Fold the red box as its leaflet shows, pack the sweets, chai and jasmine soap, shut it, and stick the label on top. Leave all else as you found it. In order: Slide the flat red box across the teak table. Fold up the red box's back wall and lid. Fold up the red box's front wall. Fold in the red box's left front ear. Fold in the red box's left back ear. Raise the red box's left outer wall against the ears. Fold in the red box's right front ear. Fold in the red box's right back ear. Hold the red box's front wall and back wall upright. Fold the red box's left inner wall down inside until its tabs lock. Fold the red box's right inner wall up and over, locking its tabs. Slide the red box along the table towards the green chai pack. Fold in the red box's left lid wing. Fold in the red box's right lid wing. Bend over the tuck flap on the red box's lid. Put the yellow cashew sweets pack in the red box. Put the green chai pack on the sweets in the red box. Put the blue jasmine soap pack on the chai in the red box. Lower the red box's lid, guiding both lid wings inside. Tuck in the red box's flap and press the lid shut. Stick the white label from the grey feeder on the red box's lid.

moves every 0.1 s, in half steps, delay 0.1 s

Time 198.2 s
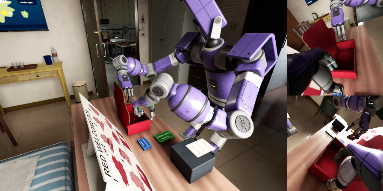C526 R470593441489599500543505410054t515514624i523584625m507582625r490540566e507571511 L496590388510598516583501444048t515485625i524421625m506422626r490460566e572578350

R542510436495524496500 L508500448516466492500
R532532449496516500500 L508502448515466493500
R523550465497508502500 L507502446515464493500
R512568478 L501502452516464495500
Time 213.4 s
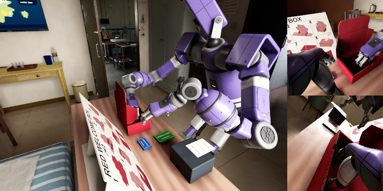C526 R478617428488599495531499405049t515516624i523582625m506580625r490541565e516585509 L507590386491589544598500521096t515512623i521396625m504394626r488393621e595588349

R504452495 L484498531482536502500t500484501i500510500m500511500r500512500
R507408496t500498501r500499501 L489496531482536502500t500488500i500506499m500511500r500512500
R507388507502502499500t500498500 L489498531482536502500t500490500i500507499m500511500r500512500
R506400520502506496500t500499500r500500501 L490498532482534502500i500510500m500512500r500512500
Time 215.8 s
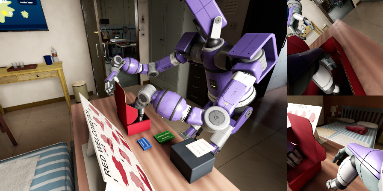C526 R448590460533587463427499432051t515513624i523580626m506580625r490540566e513573523 L484615414490599493549499413051t515486624i521420626m504420625r488419622e563582364

R491502456494522494500 L505528492
R513502449498512497500 L505532490
R531502448
R535504454 L504534491t500501500i501499500
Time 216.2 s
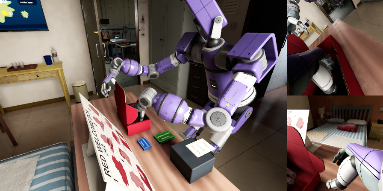C526 R446590451531583454417500444051t515513624i523580626m506580625r490540566e513575519 L484617414488599495549501413051t515486624i521420625m504420625r488419622e564583364

R483502515 L497502499500500500500
Li501500501
hold
hold
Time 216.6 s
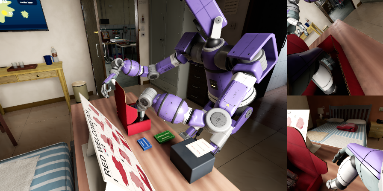C526 R446590451531583453416500445051t515513624i524580626m506580625r490540566e513576519 L483617414488599495549501413052t515487624i521420625m504420625r488419622e564583364

hold
hold
hold
hold
R521502477 L502508496i499501499
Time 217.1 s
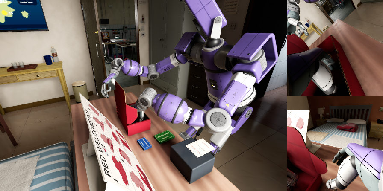C526 R446590450531583453417500445051t515513624i524580626m506580625r490540566e513576519 L484617414488599495549502413052t515487624i521420626m504420625r488419622e564583364

R538502459500498500500 L502514496
R531502466 L503518493
R511502488 L503522493
R511502510500502500500 L503524493
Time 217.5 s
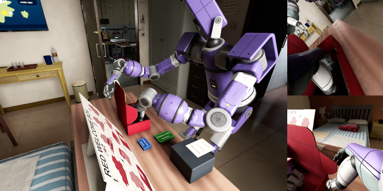C526 R451590445531583454417500444051t515513624i524580626m506580625r490540566e514578518 L484617414488599495549501413051t515486624i520420625m504420625r488419622e564583364

R522502524500506500500 Li501501501
R533502526500510500500 Lt501501501
R539502521500514500500
R542502507500520500500
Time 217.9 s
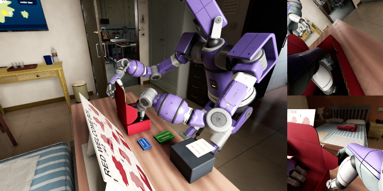C526 R456590449529583453415500448052t515513624i524580626m506580625r490540566e519579524 L484617414487599495549502413051t515486624i521420625m504420625r488419622e564583364

R543502494499526498500 L503524493
R543500482499530498500i500498499
R543500471499530498500i501497499 Lt501501501
R541500460500530500500i501496499
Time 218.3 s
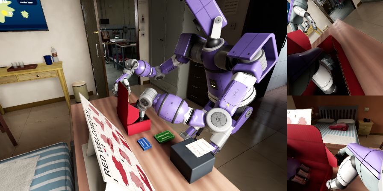C526 R464591449520583448407500464053t515513624i523583626m506580625r490540566e526582531 L484617414487599495549502413051t515486624i521420625m504420625r488419622e564583364

R536500459500528500500i502496500
R523500469500518500500i502495500 Lt501502501
hold
R499502494499500498500 Li501502500
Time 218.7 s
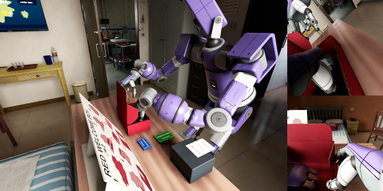C526 R471590442509583445402499483052t515513624i524581625m506580625r490540566e529587527 L484617414487599494549501413050t515485625i521420626m504420625r488419622e564583364

hold
Lt500503500
R498502501500496500500
R495502518500486500500 Lt500504500
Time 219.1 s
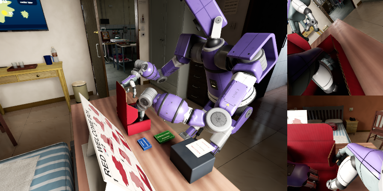C526 R471590441509583445401500483051t515513624i524578625m506580625r490540566e529587527 L484617414488599494549501413050t515485625i521420626m504420625r488419622e564583364

R491502539502474499500i500500501
R493502549503468501500
R497500552507468503500i500501500
R503500550509468504500
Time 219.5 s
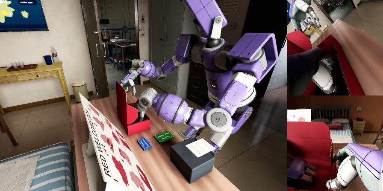C526 R471590448517583448405500468051t515513624i524579626m506580625r490540566e530582533 L484617414487599495549501413051t515486624i521420625m504420625r488419622e564583364

R506498548510470505500
R509500549511470507500
R510498546510472505500i499501500
R506500529508482502500
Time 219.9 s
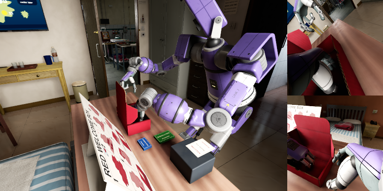C526 R472590459524588458414499448051t515513624i524579625m506580625r490540566e531576541 L484617414487599495549501413051t515486624i521420625m504420625r488419622e564583364

Lt500504501
R497502499
R496502498500500500500
Lt500505500
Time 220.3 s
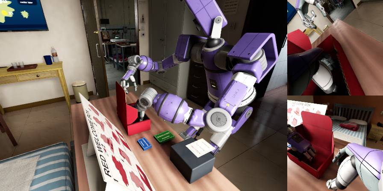C526 R474590463527589463419500441052t515513624i523580625m506580625r490540566e531573543 L484617414487599494549501413050t515485625i521420625m504420625r488419622e564583364

hold
Rt500497501i500504501m500502501r500500501
Rt500490501i500512501m500508501r500498513 Lt500505500i500502500
Rt500481500i498518500m499517501r499507537
Rt500479498i498517499m498522500r497544552
